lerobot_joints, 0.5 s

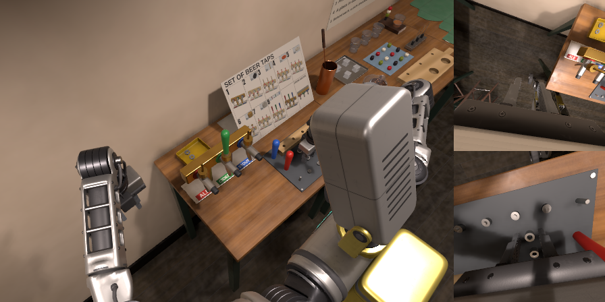R joints 94 73 -125 116 -104 61 49, 341 -337 15, 0 0 -100, 7 100 0, 36. L joints 128 51 -110 84 -68 103 -149, 460 314 353, 0 0 -100, 0 -100 0, 34. Torso joints 475. Base. Camera 60 348 1052, 42 -38 -82, -70 -72 -3
{"right_j1.pos": 93.8, "right_j2.pos": 73.2, "right_j3.pos": -125.1, "right_j4.pos": 115.6, "right_j5.pos": -103.6, "right_j6.pos": 61.3, "right_j7.pos": 49.2, "right_grip.pos": 33, "left_j1.pos": 128.1, "left_j2.pos": 51.3, "left_j3.pos": -109.8, "left_j4.pos": 84.0, "left_j5.pos": -68.0, "left_j6.pos": 103.1, "left_j7.pos": -148.7, "left_grip.pos": 31, "t1.pos": 475.0, "forward.pos": 0.0, "left.pos": 0.0, "turn_left.pos": 0.0}

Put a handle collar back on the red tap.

{"right_j1.pos": 93.6, "right_j2.pos": 73.2, "right_j3.pos": -125.1, "right_j4.pos": 115.5, "right_j5.pos": -103.7, "right_j6.pos": 61.2, "right_j7.pos": 49.2, "right_grip.pos": 0, "left_j1.pos": 128.0, "left_j2.pos": 51.3, "left_j3.pos": -109.8, "left_j4.pos": 84.0, "left_j5.pos": -68.0, "left_j6.pos": 103.1, "left_j7.pos": -148.7, "left_grip.pos": 31, "t1.pos": 475.0, "forward.pos": 0.0, "left.pos": 0.0, "turn_left.pos": 0.0}
